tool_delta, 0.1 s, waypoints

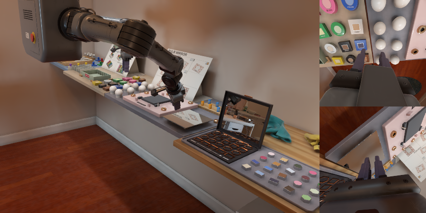R 98 435 1253, 17 79 58, -38 -49 78, 16. L -205 402 1828, 0 100 0, 36 0 -93, 42. Base. Camera 543, 2 33 94, 100 -5 0

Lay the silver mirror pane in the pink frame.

R507498500495491513500 L500499500500500499500
